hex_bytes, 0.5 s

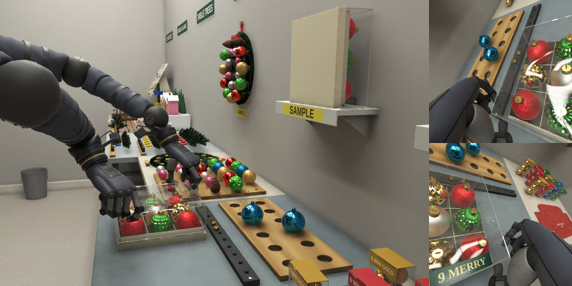R -212 321 790, -3 100 2, 89 3 -45, 19, tips 16 23 106, 17 70 107, 7 45 63, -10 43 56, -22 42 51. L -91 320 1028, -3 100 2, -89 -4 45, 20, tips 16 -23 106, 17 -71 108, 6 -45 63, -10 -43 56, -22 -42 51. Base. Camera 377, 0 18 98, 100 0 0

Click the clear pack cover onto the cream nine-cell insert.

80180D8CE800800800F6C8008008008008008008008008008008008008008008008007FA8D0800800800F4F800800800800800800800800800800800800800800800800800800
